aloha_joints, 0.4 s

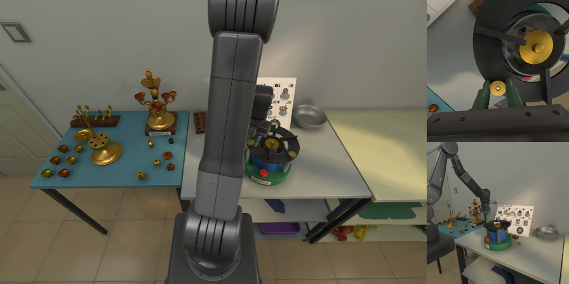R joints 13 35 102 0 42 18, 451 -159 972, 0 0 -100, -51 -86 0, 27. Torso joints 535. Base. Head 0 48. Camera -89 -1 1575, 67 0 -75, 0 -100 0
[0.229, 0.616, 1.785, -0.005, 0.733, 0.311, 0.25, 0.535, 0.000, 0.000, 0.000, 0.001, 0.839]

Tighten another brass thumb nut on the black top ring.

[0.231, 0.611, 1.787, 0.002, 0.740, 1.152, 0.21, 0.535, 0.000, 0.000, 0.000, 0.001, 0.839]
